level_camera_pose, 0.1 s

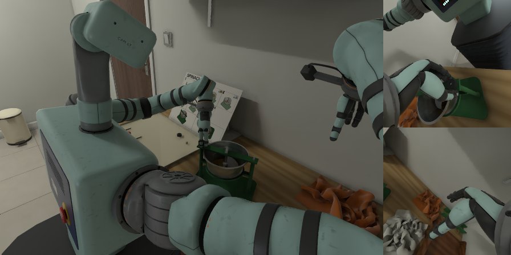R 324 233 406, 0 100 0, 75 0 66, 81, tips 13 -10 103, 18 89 104, 3 89 105. L 41 452 688, -1 100 1, -7 -1 100, 34, tips 13 -16 104, 18 -63 106, 3 -63 105. Base. Camera 629, 0 50 87, 100 0 0
R581558351500600500575500566081t500500500i500500500m500500500 L510613422499600501493499600034t500500500i500500500m500500500 B500500500

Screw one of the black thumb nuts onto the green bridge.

R581558352500600500575500566081 L510613422500600500453499588034
